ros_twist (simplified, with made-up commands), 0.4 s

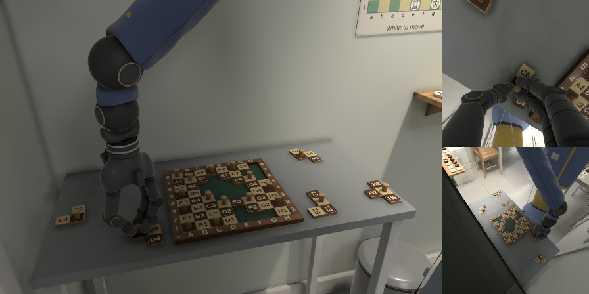R 692 138 33, 0 1 -100, 20 -98 -1, 2, tips 0 -14 177, 15 10 178, -15 12 178. Camera 96 300 514, 75 -49 -45, -56 -83 -2

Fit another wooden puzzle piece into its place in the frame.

twist: {linear: {x: 0.000, y: -0.002, z: 0.031}, angular: {x: 0.00, y: 0.00, z: 0.00}}
gripper: {position: 0.000}
thumb: {thumb_x: 0.000, thumb_y: 0.004, thumb_z: -0.001}
index: {index_x: 0.000, index_y: -0.006, index_z: -0.001}
middle: {middle_x: 0.000, middle_y: -0.005, middle_z: -0.001}
